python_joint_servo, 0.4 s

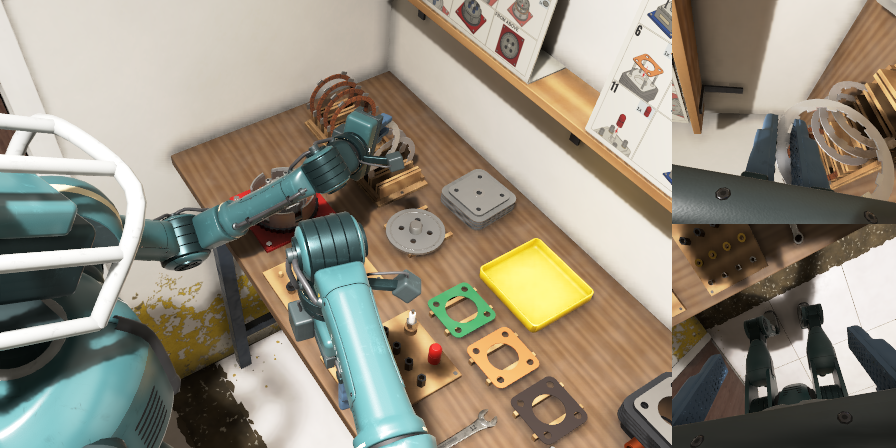R joints 112 25 -81 109 -65 100 -93, 349 -49 288, 0 0 -100, 0 -100 0, 110. L joints 30 26 -11 103 -24 -78 133, 600 423 197, 71 64 -28, -25 -14 -96, 13. Torso joints 401. Base. Camera 214 -482 1047, 21 63 -75, 95 -32 0
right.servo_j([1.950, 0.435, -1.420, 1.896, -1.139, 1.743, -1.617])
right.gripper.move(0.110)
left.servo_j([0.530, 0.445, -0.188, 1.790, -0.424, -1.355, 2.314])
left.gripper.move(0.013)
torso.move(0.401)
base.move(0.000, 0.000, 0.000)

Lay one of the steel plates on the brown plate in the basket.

right.servo_j([1.951, 0.435, -1.420, 1.896, -1.138, 1.743, -1.616])
left.servo_j([0.365, 0.418, 0.085, 2.031, -0.202, -1.438, 2.452])
left.gripper.move(0.000)
